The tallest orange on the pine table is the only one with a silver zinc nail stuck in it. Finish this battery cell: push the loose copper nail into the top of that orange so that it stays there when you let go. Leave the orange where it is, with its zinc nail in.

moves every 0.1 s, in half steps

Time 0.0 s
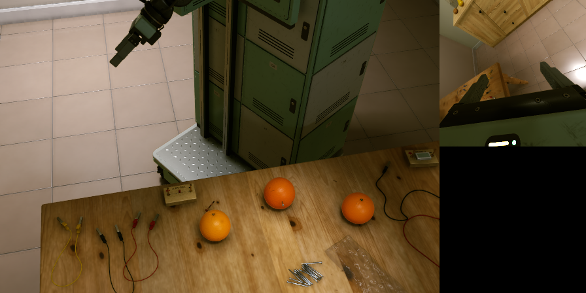C549 R438705502431565468494539592110e481589556

R501498501500500500460
R505502494501498499460
R515506484505494497460
R529516464509486492500
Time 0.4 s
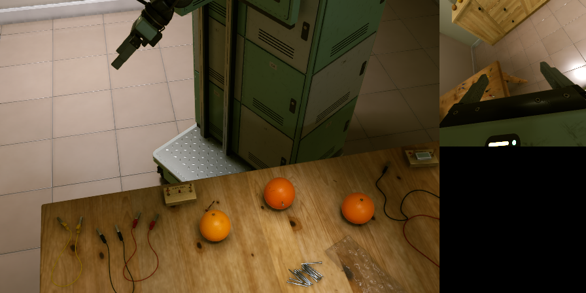C549 R440706500432566468492536593102e481589555

R545526446516480488500
R556534432519474485460
R562538424523472483460
R562540424523470483476
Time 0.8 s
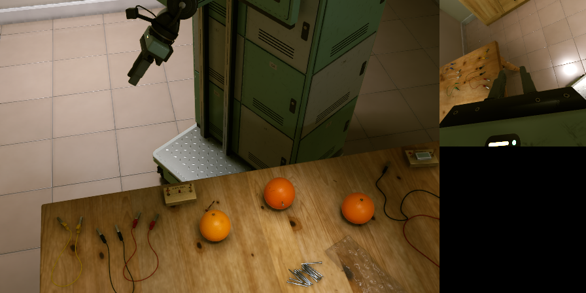C549 R450713487446577467479525595022e482592549

R563542423523470483500
R562542427522470482500
R562542427522470482500
R561544428522470482500
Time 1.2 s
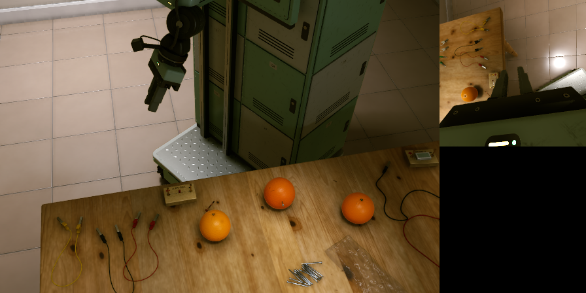C549 R463722472462588471462514592022e479599538

R561546428523470483500
R561548428523470483500
R560548430523470483500
R558550431522468482500
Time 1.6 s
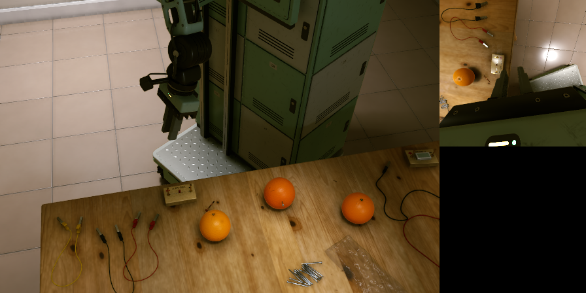C549 R475731457478595480446505584022e471610525

R557550433522468482500
R557552436522470482500
R557554436523470483500
R556558437523470483500
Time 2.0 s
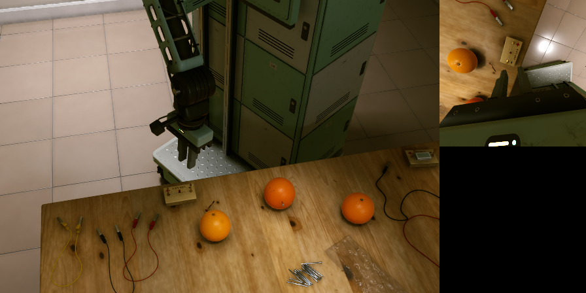C549 R486742444493599493430500571022e462629512

R556560440522470482500
R552560445520472483500
R548562449520472483500
R537554461516476488500
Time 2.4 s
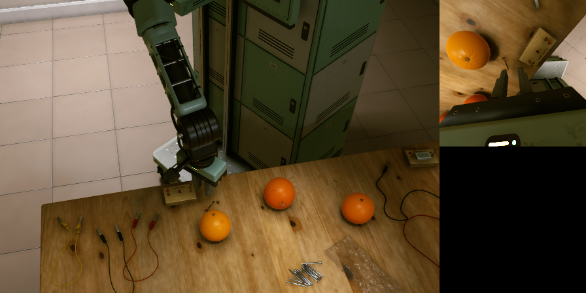C549 R496755433504600508417499556022e464655501

R524542476511484491500
R515520486505492494500
hold
R501500499
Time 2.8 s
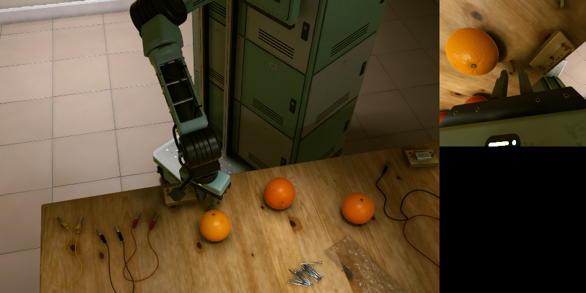C549 R498759431507599512414500551022e469668498

hold
hold
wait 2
R501496501
R501494501
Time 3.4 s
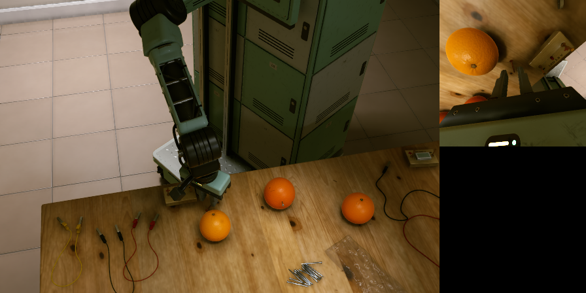C549 R498759431507599512414500551022e469668498

hold
hold
hold
R503516503
R503532505
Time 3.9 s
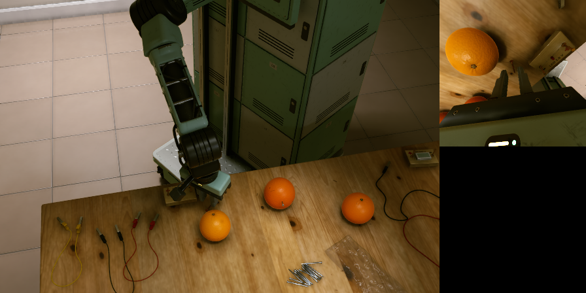C549 R498761431507599512414500551022e469668498

R503542508
R502536504499500501500
R503526503
R501516501
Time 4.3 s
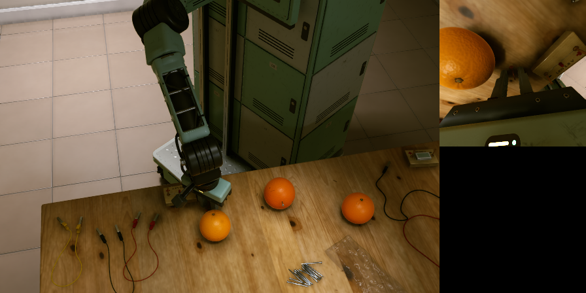C549 R499767432507599512414500551022e470673498

hold
R499502501500500500478
hold
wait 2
R501502501
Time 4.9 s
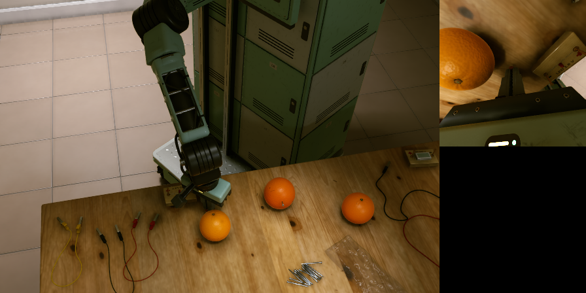C549 R498767432507599512414500552002e470673498

hold
hold
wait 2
Re490514499
hold
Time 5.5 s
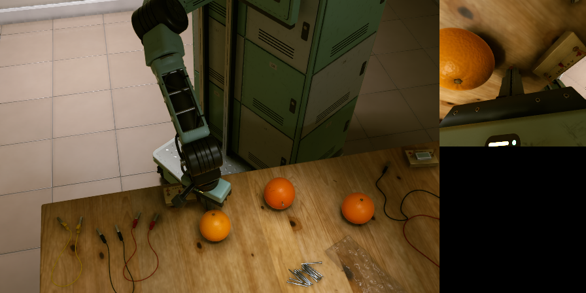C549 R498767432507599512414500552002e469673498

R501500501e483516501
R501494501497500500500e490498499
R501482501495500503500e492474503
R507456498482500511500
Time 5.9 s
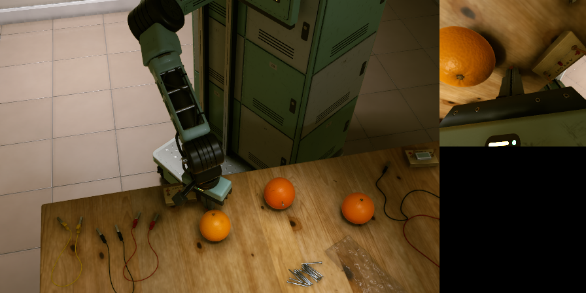C549 R499766431505599509414500551002e467673498

R511438497473500516500
R518432498466500520500
R527436500464500522500
R538440502464502522500
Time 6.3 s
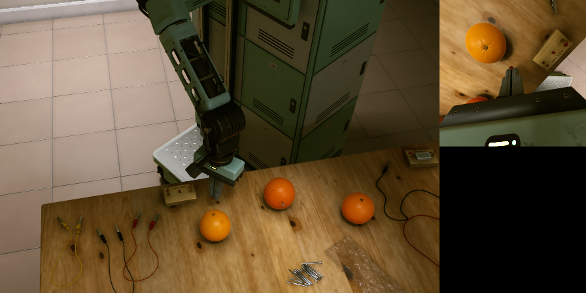C549 R503753431491599486414500552002e470653501

R543446503464502522500
R547452504464500522500
R551458506466500523500
R556464507466502523500
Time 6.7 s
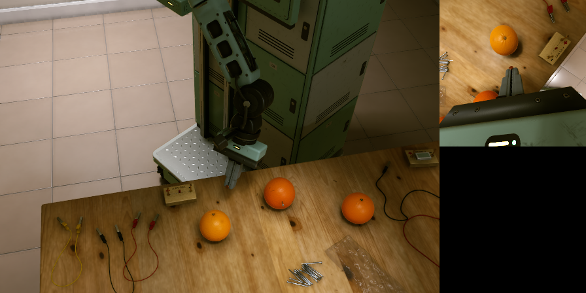C549 R512744431477590463415499552002e485638506

R560468508463502523500
R557472508463502523500e599486530
R559476509464500522500
R557480508464502522500
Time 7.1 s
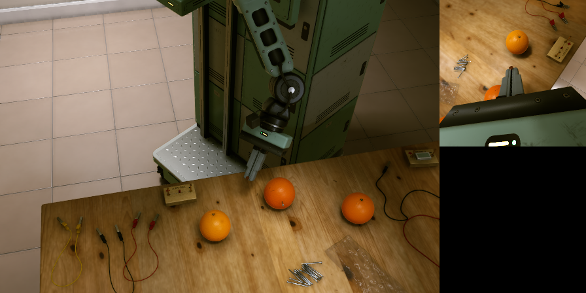C549 R523739433464574443415499553002e505634512

R559484509463502523500
R557488508463502523500
R554492508463500523500
R547492507464500522500
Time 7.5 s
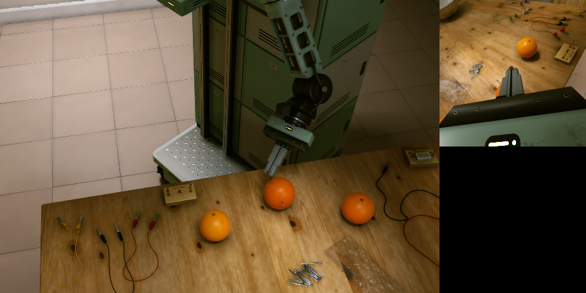C549 R534737434454551428416499554002e523640517

R543496509464500522500
R539498508464502522500
R532500507469502520500
R520498504477500514500
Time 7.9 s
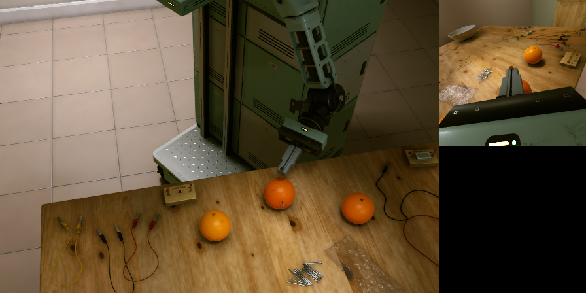C549 R541737435447527419416499555002e536652521

R510498504486500509500
R504498501493500505500
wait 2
R500500503
hold
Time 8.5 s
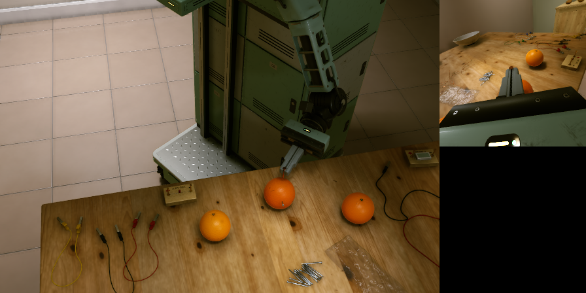C549 R542737435447522418416500554002e539656522

hold
R499502501
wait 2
R499498501
hold
